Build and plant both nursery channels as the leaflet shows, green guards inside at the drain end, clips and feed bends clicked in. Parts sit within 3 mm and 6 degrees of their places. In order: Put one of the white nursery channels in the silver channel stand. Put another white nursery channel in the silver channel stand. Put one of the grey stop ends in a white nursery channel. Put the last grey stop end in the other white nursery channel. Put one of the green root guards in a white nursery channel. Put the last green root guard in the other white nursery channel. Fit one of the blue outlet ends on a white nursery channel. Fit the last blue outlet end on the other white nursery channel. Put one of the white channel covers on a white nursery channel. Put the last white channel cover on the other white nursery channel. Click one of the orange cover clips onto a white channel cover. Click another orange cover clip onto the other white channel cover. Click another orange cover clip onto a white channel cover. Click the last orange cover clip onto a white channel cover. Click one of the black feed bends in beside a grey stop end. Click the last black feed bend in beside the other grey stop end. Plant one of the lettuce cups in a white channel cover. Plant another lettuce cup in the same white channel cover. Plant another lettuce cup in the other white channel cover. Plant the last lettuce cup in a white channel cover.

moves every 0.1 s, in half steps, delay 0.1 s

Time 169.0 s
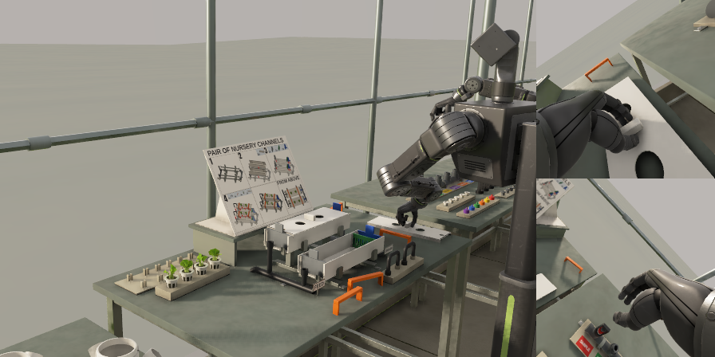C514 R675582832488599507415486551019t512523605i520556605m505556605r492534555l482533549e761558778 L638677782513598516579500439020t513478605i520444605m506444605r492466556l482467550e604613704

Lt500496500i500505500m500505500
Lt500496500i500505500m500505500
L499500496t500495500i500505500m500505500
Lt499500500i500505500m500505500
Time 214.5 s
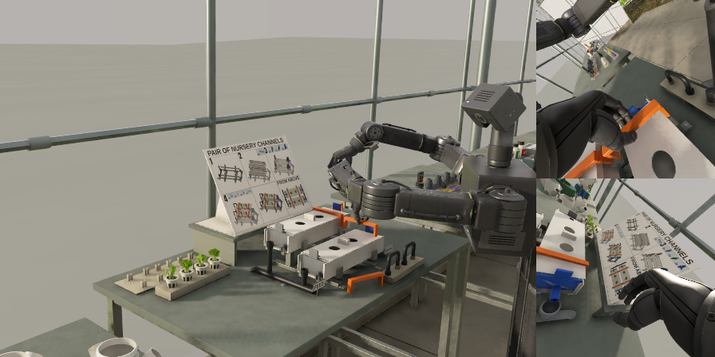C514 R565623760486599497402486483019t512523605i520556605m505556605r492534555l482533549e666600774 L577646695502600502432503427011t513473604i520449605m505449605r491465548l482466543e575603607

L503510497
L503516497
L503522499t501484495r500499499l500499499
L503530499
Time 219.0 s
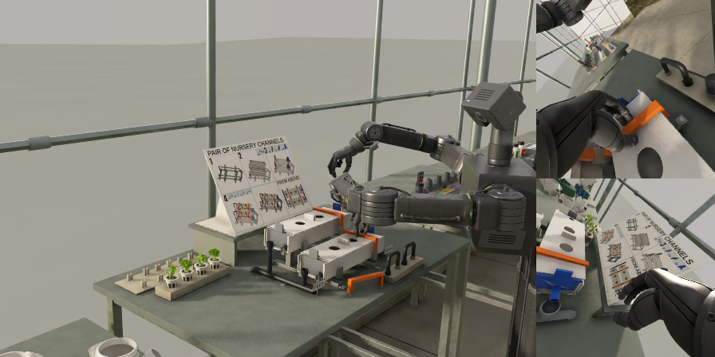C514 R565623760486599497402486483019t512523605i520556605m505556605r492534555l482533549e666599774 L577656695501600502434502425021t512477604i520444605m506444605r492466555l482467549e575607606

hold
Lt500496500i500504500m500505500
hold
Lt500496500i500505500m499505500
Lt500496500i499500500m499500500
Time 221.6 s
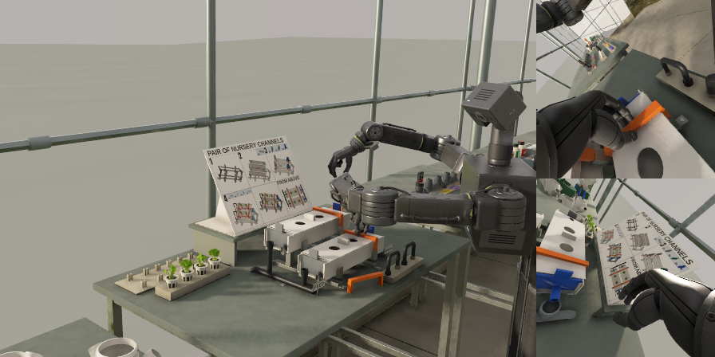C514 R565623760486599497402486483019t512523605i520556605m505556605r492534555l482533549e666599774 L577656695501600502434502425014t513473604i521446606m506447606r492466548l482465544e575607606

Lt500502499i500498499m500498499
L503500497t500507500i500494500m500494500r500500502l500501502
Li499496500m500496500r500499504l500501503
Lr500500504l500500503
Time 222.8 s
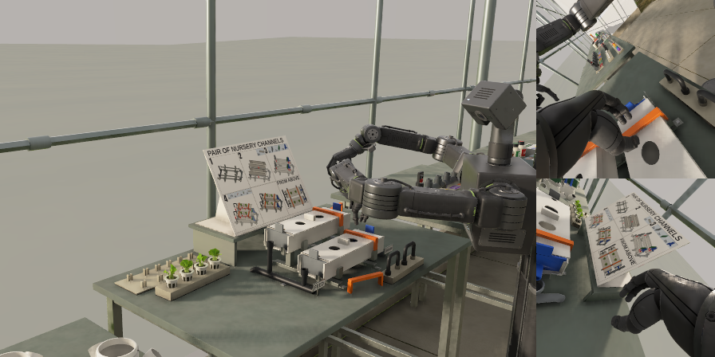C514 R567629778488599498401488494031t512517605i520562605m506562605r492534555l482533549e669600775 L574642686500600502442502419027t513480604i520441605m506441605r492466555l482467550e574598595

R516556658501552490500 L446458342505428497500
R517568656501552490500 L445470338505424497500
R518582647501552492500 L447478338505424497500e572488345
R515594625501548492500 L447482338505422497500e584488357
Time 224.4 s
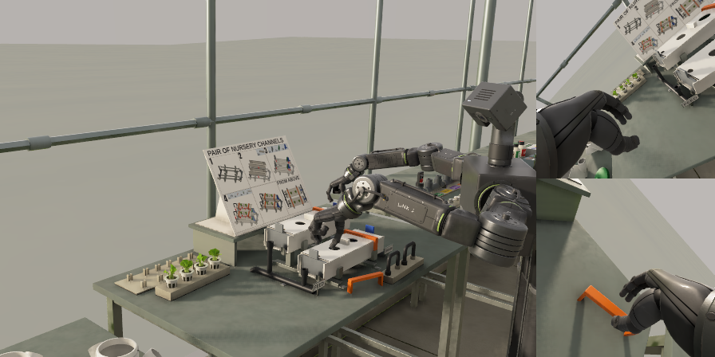C514 R572666825498600501413498549031t512517605i520562605m506562605r492534555l482533549e654607773 L536625584489599508583513446027t513480604i520441605m506441605r492466555l482467550e619599524

L484494448
L492496468
L497498484
hold
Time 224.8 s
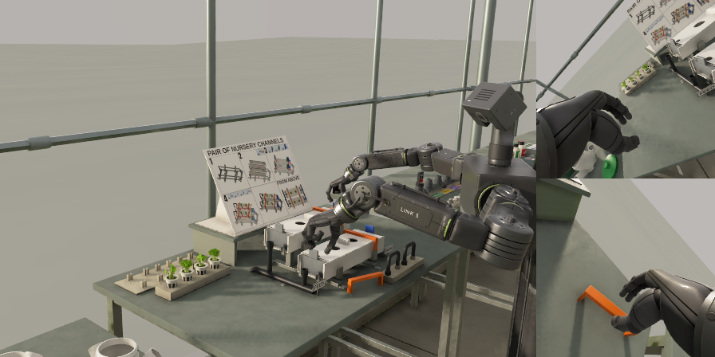C514 R572666825498600501413498549031t512517605i520562605m506562605r492534555l482533549e654607773 L533624573488599507586514450027t513480604i520441605m506441605r492466555l482467550e621600523

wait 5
L502500501
hold
hold
hold
R502516501
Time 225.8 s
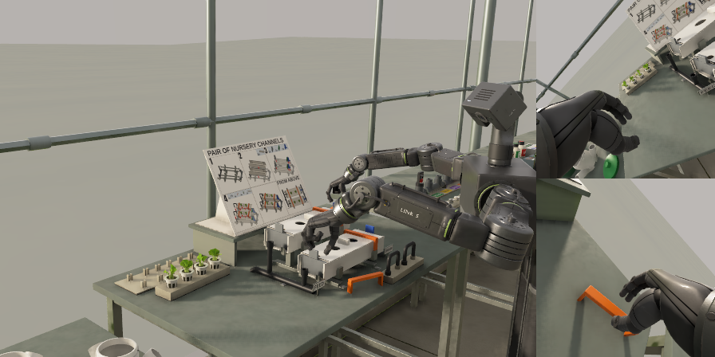C514 R572666825498600501413498549031t512517605i520562605m506562605r492534555l482533549e654607773 L532624573488599507586514450027t513480604i520441605m506441605r492466555l482467550e621600523

R502532501501500498500
R502536501
R502528501
R500514500
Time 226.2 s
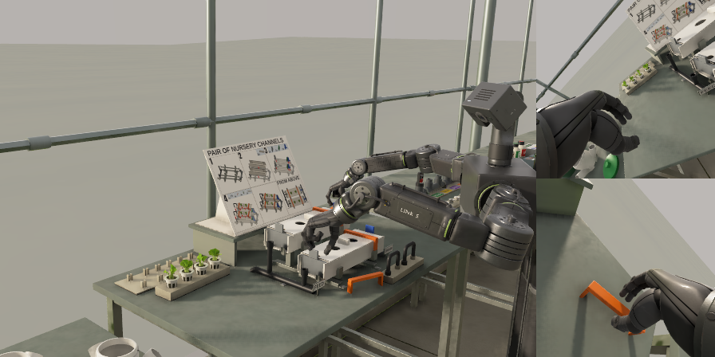C514 R572671825499600501413499549031t512517605i520562605m506562605r492534555l482533549e652608773 L532624573488599507586514450027t513480604i520441605m506441605r492466555l482467550e621600523

R501506498
hold
hold
hold
Rt500504500i500497500m500498500
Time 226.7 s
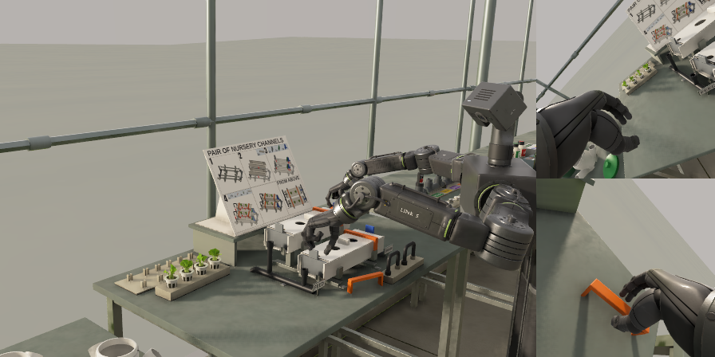C514 R572673825499600501413499549031t512517605i520562605m506562605r492534555l482533549e651609773 L532624573488599507586514450027t513480604i520441605m506441605r492466555l482467550e621600523

Rt500509500i500492500m500492500
Rt500506500i500489500m500489500
Rt500505500i500495500m500495500
Rt500505500i500496500m500496500
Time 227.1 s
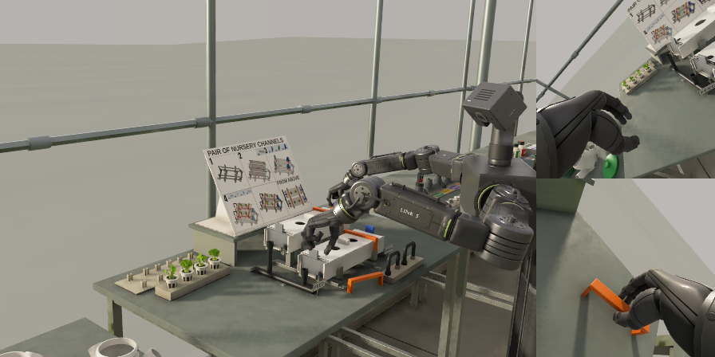C514 R572673825499600501413499549016t512524605i520553605m506553605r492534555l482533549e651609773 L532624573488599507586514450027t513480604i520441605m506441605r492466555l482467550e621600523

Rt501506498i499498499m500498499
Rt501512496i499494498m499495498r500500498l501500499
Rt502517493i499491497m499492496l501500498
Rt502516494r500500497
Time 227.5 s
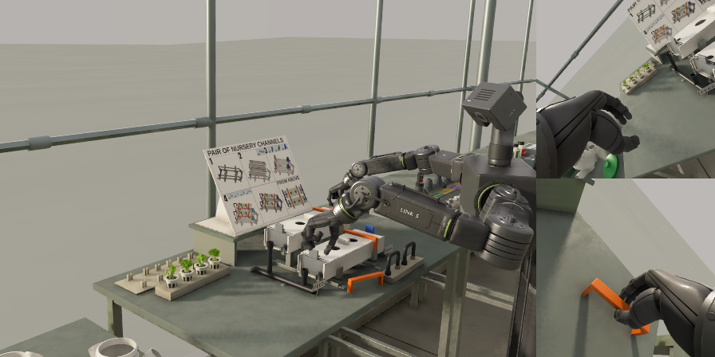C514 R572673825499600501413499549011t513528604i520552605m505552605r492534554l482533548e651609773 L532624573488599507586514450027t513480604i520441605m506441605r492466555l482467550e621600523

Rm500492497l500500498
Ri498491497r500500498l500500498
Rr500500498
Rr500500498l500501498
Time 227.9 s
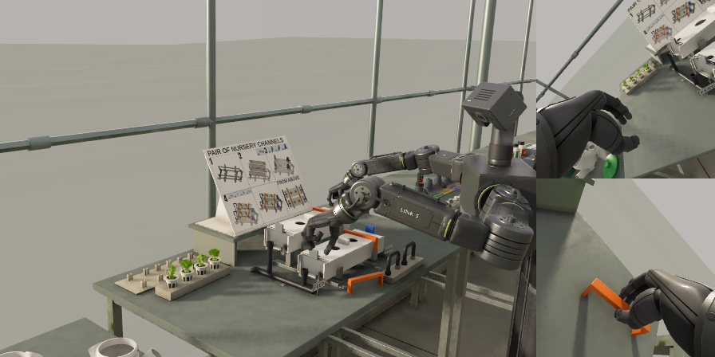C514 R572673825499600501413499549011t513528604i520551605m505552605r492534552l482533546e651609773 L532624573488599507586514450027t513480604i520441605m506441605r492466555l482467550e621600523

hold
Rt501515495r500500498l500501498
R503482499
R501456496
R498418487500496500500r500501498l500501499e519468506
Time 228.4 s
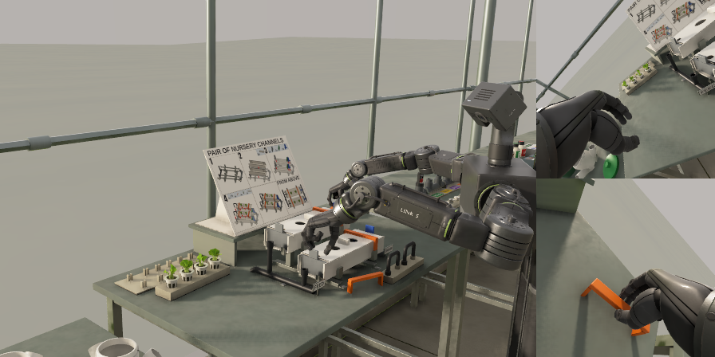C514 R572672825499600501413499549011t512528604i520551605m505552605r492534549l482534544e651609773 L532624573488599507586514450027t513480604i520441605m506441605r492466555l482467550e621600523

R490386467500492500500e526460505
R482368441500484500500e528458503
R471372410500476500500e524464504 Le499494504
R463388386500468500500
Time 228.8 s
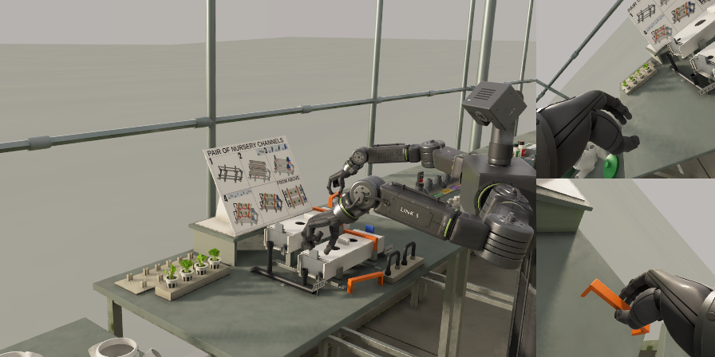C514 R570653819499600501410498544011t512527604i520551605m505551605r492534547l482535543e657602774 L532624573488599507586514450027t513480604i520441605m506441605r492466555l482467550e621600523

R455406364499460502500r500501500
R451426352499456502500
R449444345499454502500
R446456340500452500500e469480492
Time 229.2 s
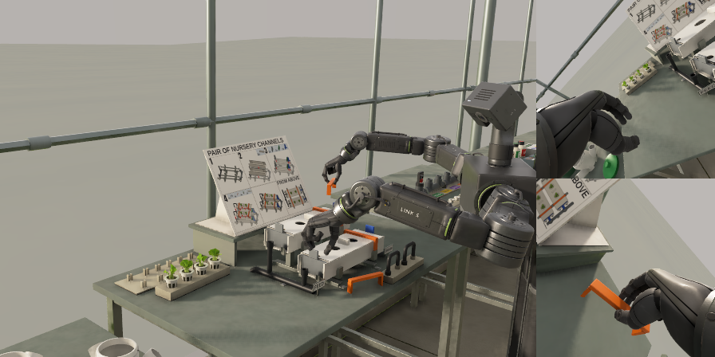C514 R563639800498600501404498526011t512527604i520551605m505551605r492535547l482535543e658599774 L532624573488599507586514450027t513480604i520441605m506441605r492466555l482467550e621599523

R445464338500452500500e455478489
R446466336498452499500e448474485
R446468336497452501500
R446466336497452501500
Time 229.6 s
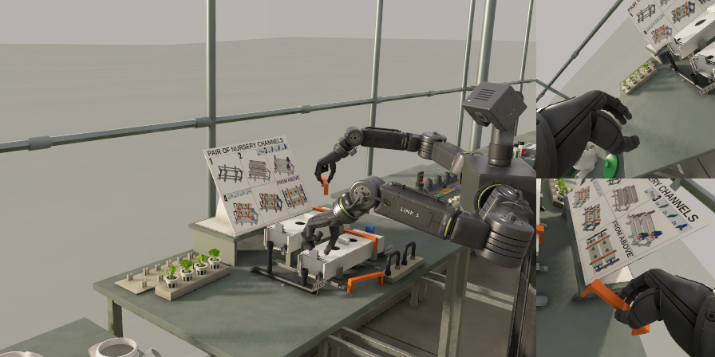C514 R553633774498600502400498499011t512527604i520551605m505551605r492535548l482535543e652596772 L532624573488599507586514450027t513480604i520441605m506441605r492466555l482467550e622599523

R445468338497452501500
R445468338497452501500e416474461
R447468338497452501500
R447466338499454502500
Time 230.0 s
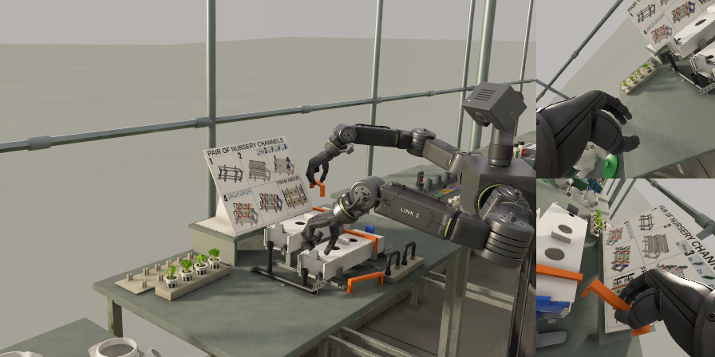C514 R544627747497600500404497472011t512527604i520551605m505551605r492535548l482535543e640592768 L532624573488599507586514450027t513480604i520441605m506441605r492466555l482467550e622599523

R447466338499454502500
R447468338499454502500e400484426
R447472338497454501500e402488416
R446480340497456501500e404490404
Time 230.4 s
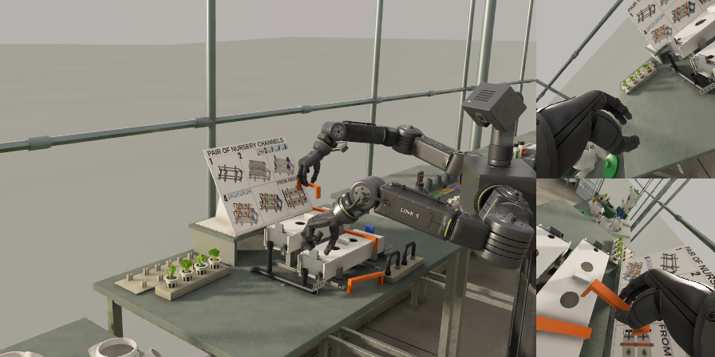C514 R534622720497600499415497447011t512527604i520551605m505551605r492535548l482535543e624589758 L532624573488599507586514450027t513480604i520441605m506441605r492466555l482467550e622599523

R446490340497462501500e407498395
R451510352499470502500e419508397
R459532372499478502500e434520408
R471552406499486502500e452528431
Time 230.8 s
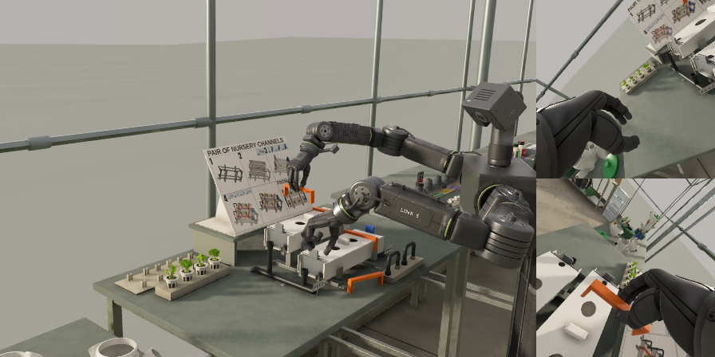C514 R524620693497600498430497429011t512527604i520551605m505551605r492535548l482535543e608587741 L532624572488599507586514450027t513480604i520441605m506441605r492466555l482467550e622599523

R482564441
R491560471
R499548491
R503530499
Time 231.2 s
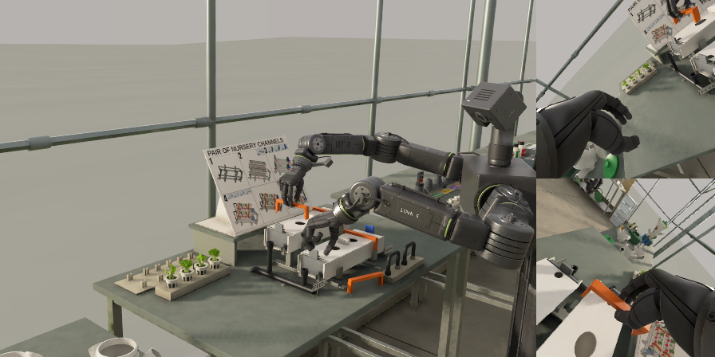C514 R520629680497600498434496425011t512527604i520551605m505551605r492535548l482535543e602592732 L532624572488599507586514450027t513480604i520441605m506441605r492466555l482467550e622599523

hold
hold
hold
hold
